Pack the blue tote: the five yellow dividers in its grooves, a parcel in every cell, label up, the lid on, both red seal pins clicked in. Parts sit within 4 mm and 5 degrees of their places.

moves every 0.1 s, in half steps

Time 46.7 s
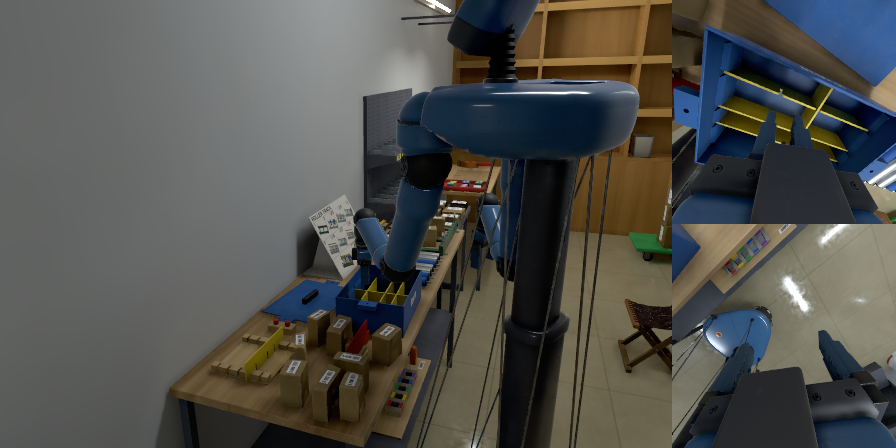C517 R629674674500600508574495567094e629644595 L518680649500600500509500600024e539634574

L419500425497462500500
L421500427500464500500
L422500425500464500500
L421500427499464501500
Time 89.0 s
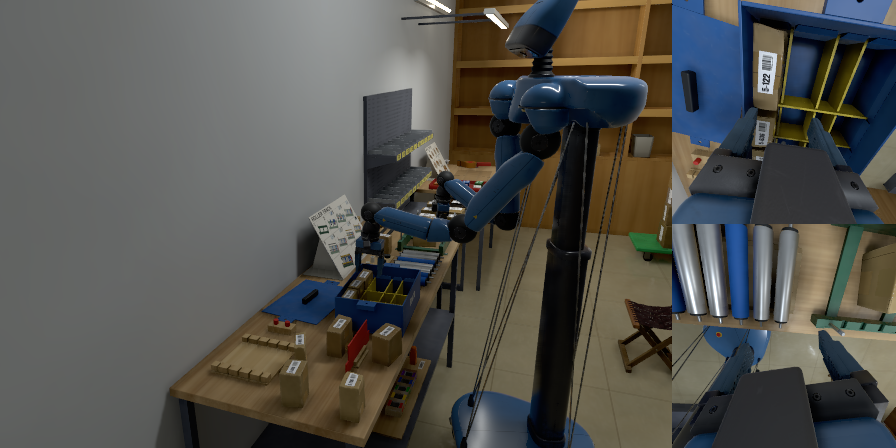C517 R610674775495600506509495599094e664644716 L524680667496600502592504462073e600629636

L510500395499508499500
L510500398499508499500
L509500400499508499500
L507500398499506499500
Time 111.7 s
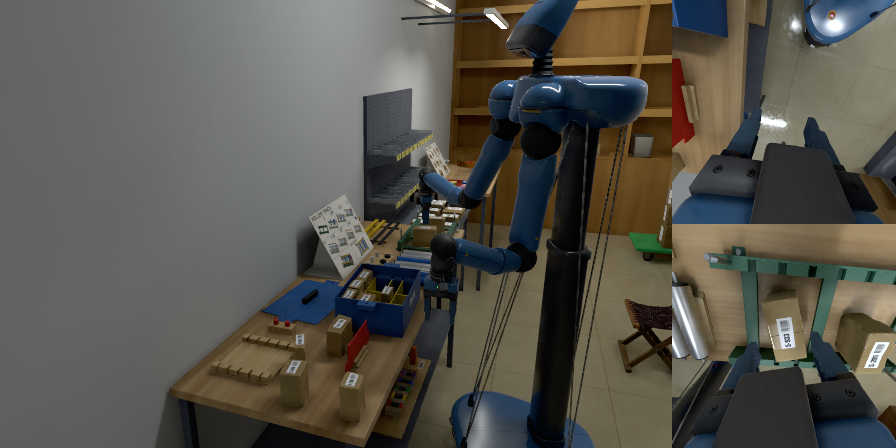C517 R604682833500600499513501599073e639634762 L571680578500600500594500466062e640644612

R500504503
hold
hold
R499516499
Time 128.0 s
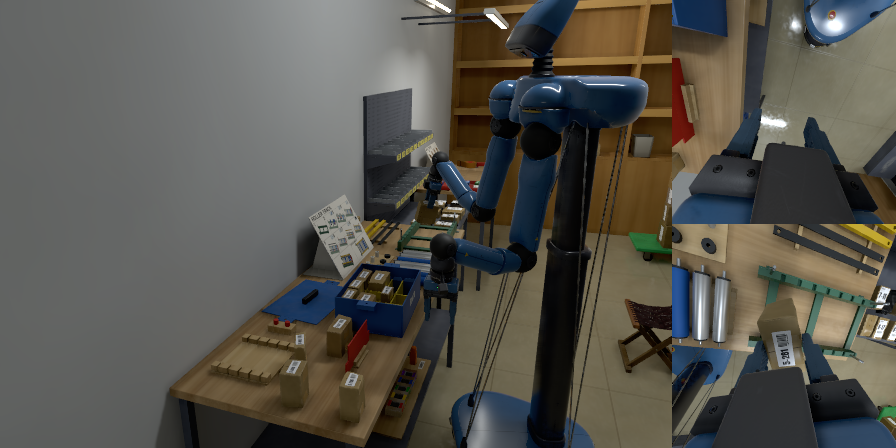C517 R604655812485596525497474597050e647642741 L571680578500600500594500466062e640644612

R462500406501482504500
R463500407500482503500
R463500407497482503500
R463500407497480503500
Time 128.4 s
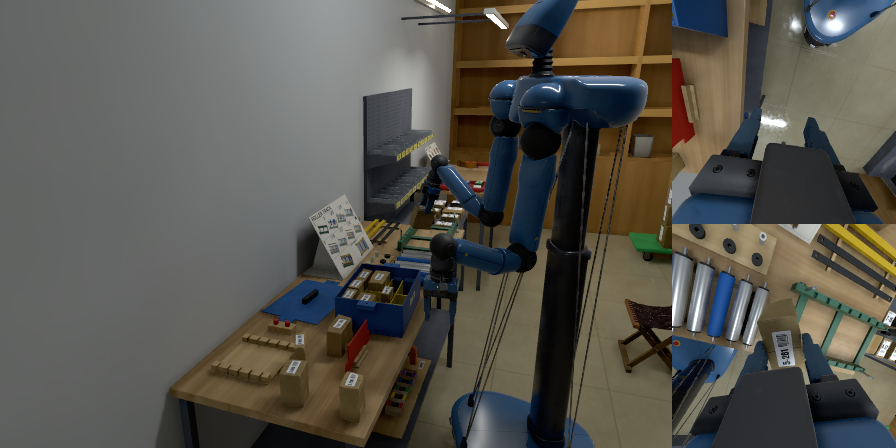C517 R595655789479595523483474595050e652644729 L571680578500600500594500466062e640644612

R463500407499480504500
R463500407496482504500
R463500407494482503500
R465500409494482503500
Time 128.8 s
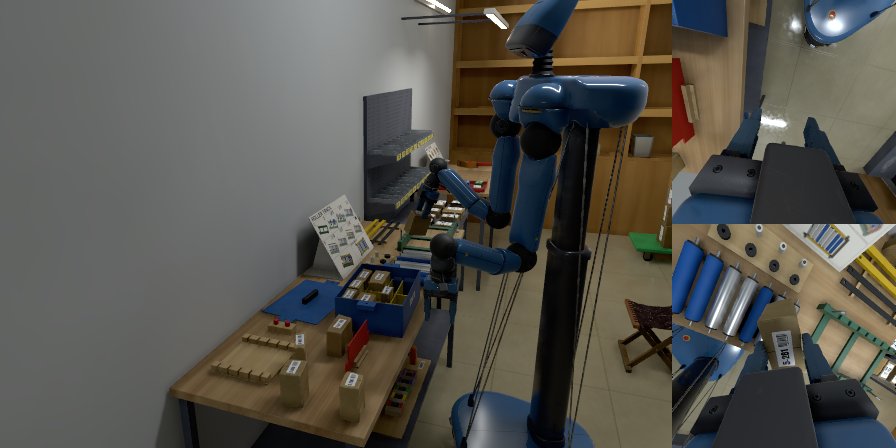C517 R587655768474595517470475592050e657645724 L571680578500600500594500466062e640644612

R465500409494482503500
R466500408494480503500
R466500408494480503500
R467500409494482503500
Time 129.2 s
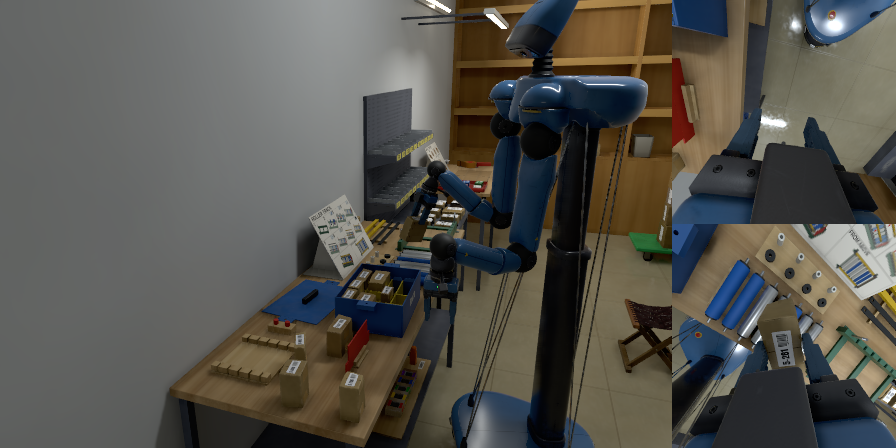C517 R580655747471595510457478588050e660645723 L571680578500600500594500466062e640644612

R469500408494482503500
R468500406493480501500
R468498406494480500500
R468498406494482500500
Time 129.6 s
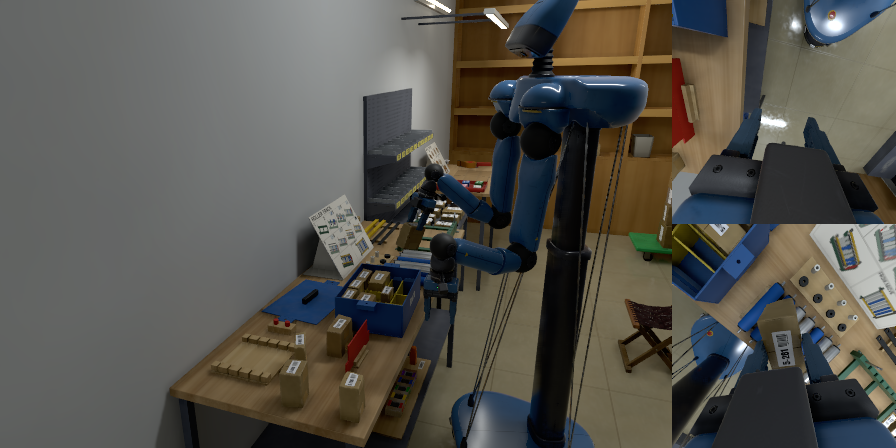C517 R573655727469595502445481581050e658645723 L571680578500600500594500466062e640644612

R468500406494482500500
R469500405494480500500
R468498403494480500500
R468498403496482499500
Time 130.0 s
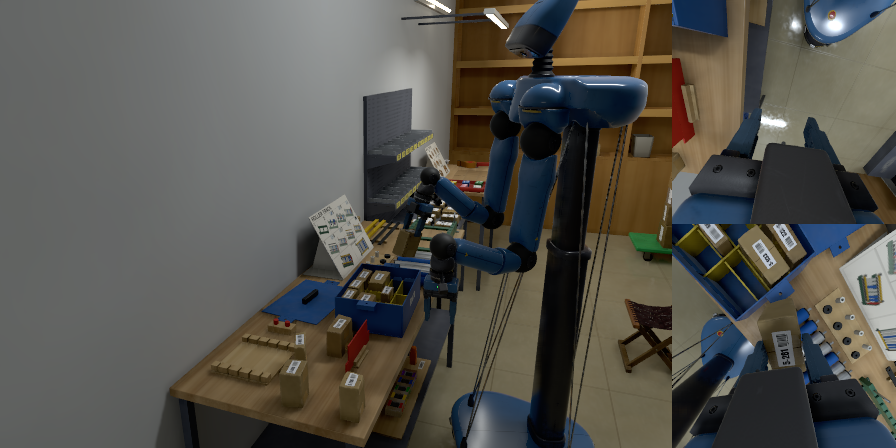C517 R567655705470595494434484573050e650644722 L571680578500600500594500466062e640644612

R470498403497482497500
R470498401497482497500
R469498399497482497500
R470498398499482496500
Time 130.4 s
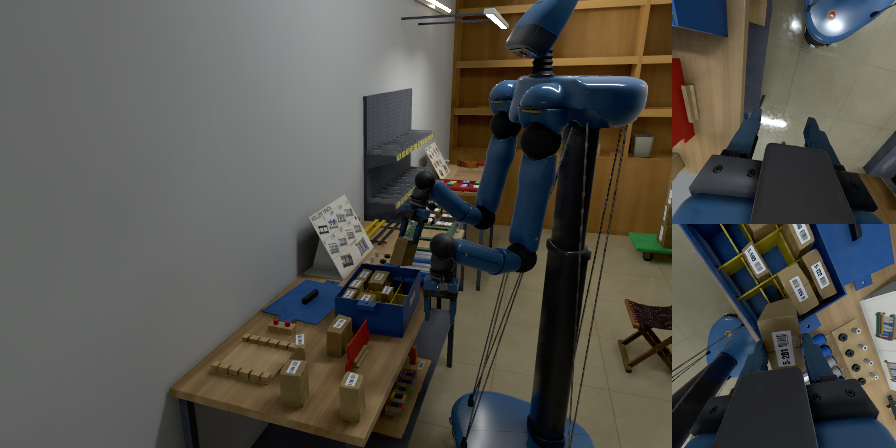C517 R561655683474596489424486563050e640642716 L571680578500600500594500466062e640644612

R470496398500482494500
R469496396503482494500
R469496399504482493500
R474496416504486490500
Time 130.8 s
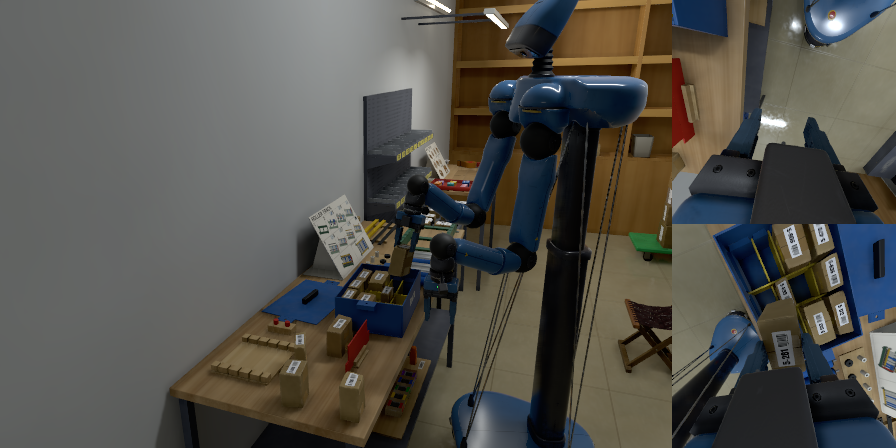C517 R555655661481598489415489552050e627637705 L571680578500600500594500466062e640644612

R478496435503490492500
R480496445504490493500
R481494446504490493500
R481494443507492490500
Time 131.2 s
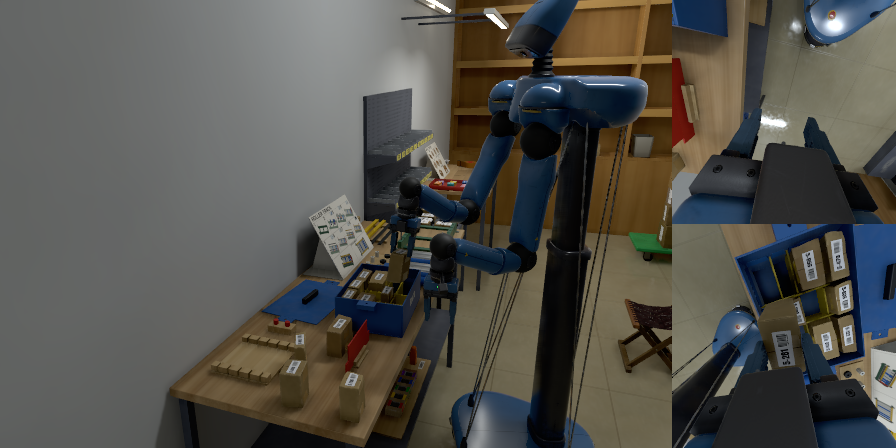C517 R550654648488599492411493545050e618631696 L571680578500600500594500466062e640644612

R478496440510492485500
R475498440512490483500
R476498437510490487500
R480496433504490493500
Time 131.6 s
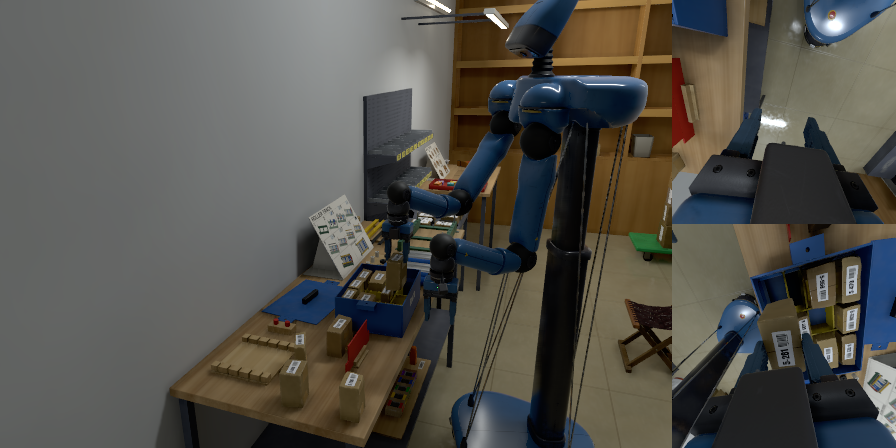C517 R545654634500600500408500538050e607618684 L571680578500600500594500466062e640644612

R485498433501488499500
R492512457500492500500
R499524482
R500518497
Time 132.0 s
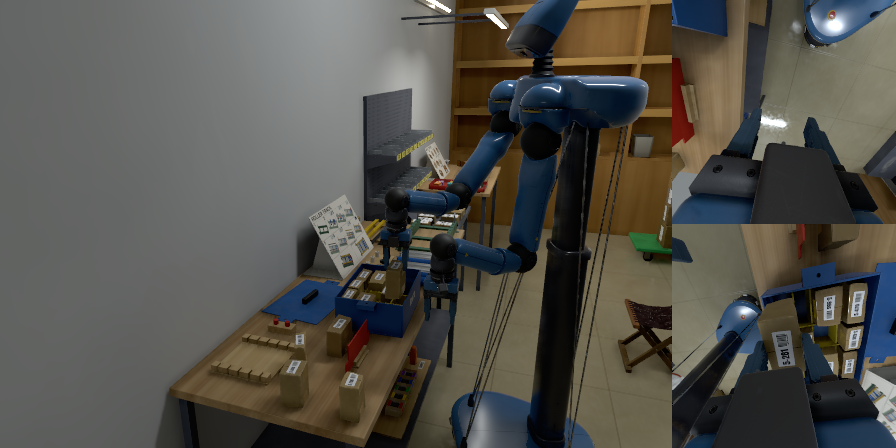C517 R544658626500600500406500534050e603610677 L571680578500600500594500466062e640644612

hold
hold
hold
R501532499
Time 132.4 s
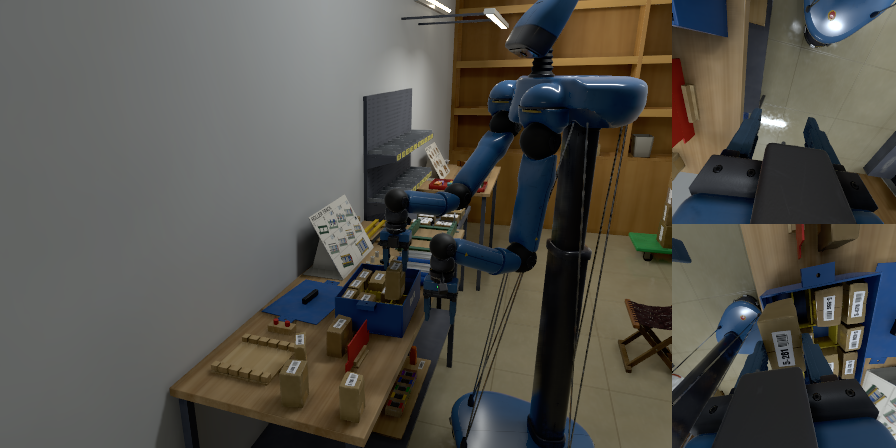C517 R543659626500600500406500534050e604611677 L571680578500600500594500466062e640644612

R503562497
R504568499
R500558500
R499550501499500499500
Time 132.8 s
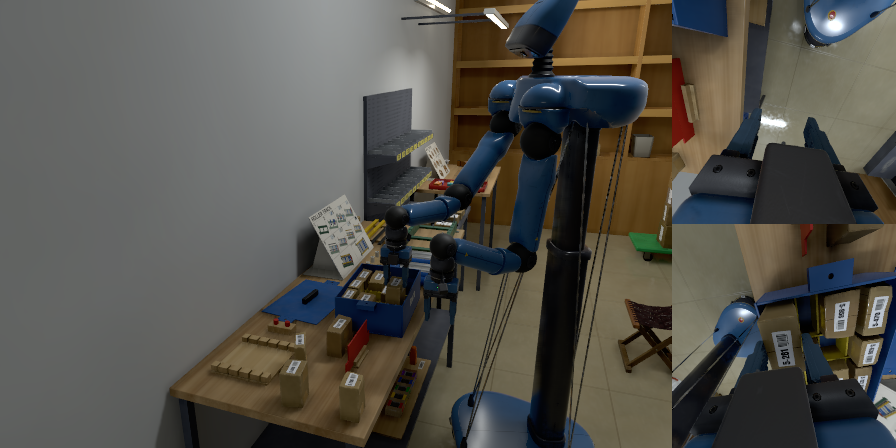C517 R544674626501600500406500534050e604611678 L571680578500600500594500466062e640644612

R497544503497500497500
R496546504499500496500
R496548504499500496500
R499542501497500497500
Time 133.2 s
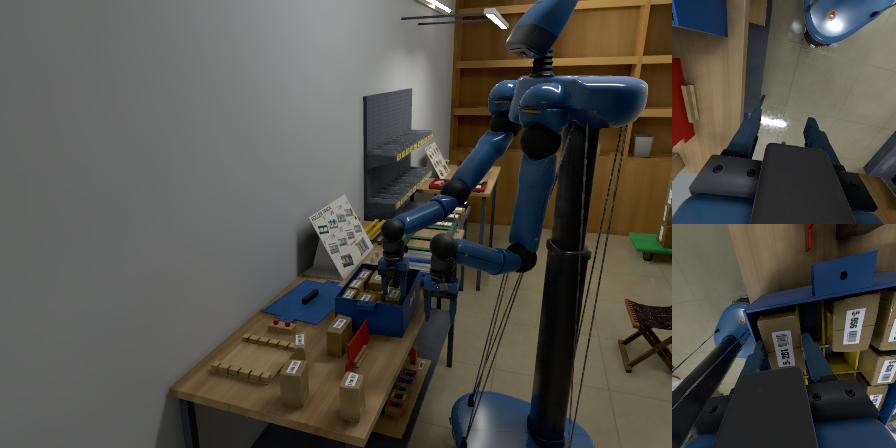C517 R543684627504600499406504534050e601608677 L571680578500600500594500466062e640644612

R500536500499500499510
R500520500500500500503
hold
hold
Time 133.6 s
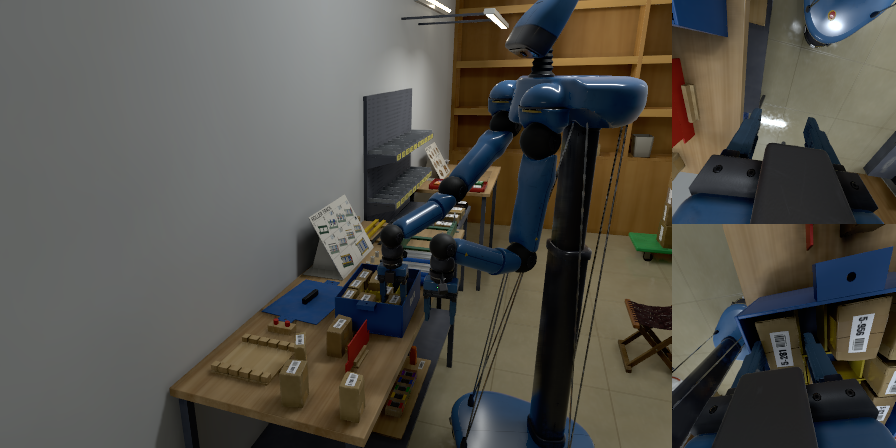C517 R543688627504600498406504534053e599604676 L571680578500600500594500466062e640644612

hold
hold
R501498499
R500486500 L500500500
